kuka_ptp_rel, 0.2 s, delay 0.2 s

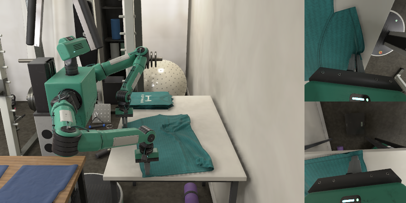R joints 105 72 -119 113 -92 75 -57, 498 -412 815, 1 0 -100, -99 -13 -1, 0. L joints 109 20 -122 137 85 -61 27, 330 72 815, 0 2 -100, -100 -7 0, 4. Torso joints 534. Base. Camera 570 -1511 1657, -3 92 -39, 100 3 -2

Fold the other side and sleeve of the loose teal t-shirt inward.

R: PTP_REL {A1 0.20, A2 0.03, A3 0.23, A4 -0.01, A5 0.30, A6 0.42, A7 -0.58}
R: GRIP(19.2)
L: GRIP(0.0)
